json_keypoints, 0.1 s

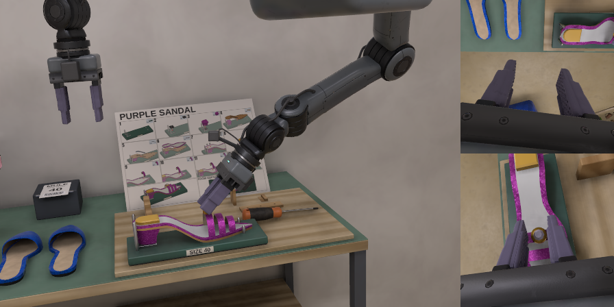R 374 -24 105, 41 58 -71, 82 -58 0, 28. L 509 175 335, 1 -1 -100, -71 -71 0, 56. Base. Camera -415 716 504, 67 -70 -25, -74 -67 -7
{"right": {"points": [325.2, -93.8, 190.0, 354.3, -10.5, 105.1, 393.7, -38.3, 105.1]}, "left": {"points": [508.3, 176.0, 454.5, 482.2, 148.5, 334.5, 536.0, 202.1, 334.6]}, "base": [0.0, 0.0, 0.000]}

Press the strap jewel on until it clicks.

{"right": {"points": [325.2, -93.7, 190.1, 355.5, -11.4, 105.2, 392.5, -37.4, 105.1]}, "left": {"points": [508.3, 175.7, 454.5, 482.1, 148.4, 334.5, 536.0, 201.8, 334.6]}, "base": [0.0, 0.1, 0.000]}
